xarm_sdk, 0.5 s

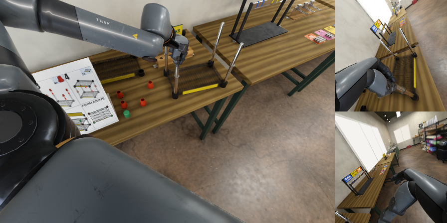R 466 -345 411, 59 61 -53, 72 -69 0, 96, tips 17 -13 122, 29 106 123, 6 107 125, -18 107 121. L 561 226 236, 2 1 -100, -99 15 -2, 3, tips 18 -38 123, 24 -54 124, 6 -61 125, -13 -41 59. Base. Camera 110 33 642, 47 25 -85, 47 -88 0
right.set_servo_cartesian([465.6, -344.5, 410.8, 179.6, -57.8, 46.3])
right.set_gripper_position(850)
right.move_thumb(16.8, -12.7, 121.9)
right.move_index(29.1, 106.0, 123.5)
right.move_middle(5.6, 107.0, 124.6)
right.move_ring(-18.0, 106.8, 121.1)
left.set_servo_cartesian([560.6, 225.5, 236.2, -178.9, 0.6, -98.5])
left.set_gripper_position(28)
left.move_thumb(17.6, -37.7, 123.0)
left.move_index(24.1, -53.8, 123.9)
left.move_middle(5.6, -60.9, 125.4)
left.move_ring(-13.3, -40.9, 58.6)
base.move(0.0, 0.0, 0.0)

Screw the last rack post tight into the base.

right.set_servo_cartesian([465.7, -344.8, 410.5, 179.7, -57.8, 46.3])
left.set_servo_cartesian([560.1, 230.0, 235.9, -179.8, 0.7, -137.6])
left.set_gripper_position(0)
left.move_thumb(19.5, -61.6, 113.0)
left.move_index(23.3, -43.3, 119.1)
left.move_middle(5.6, -44.1, 117.6)
left.move_ring(-13.3, -41.7, 57.4)
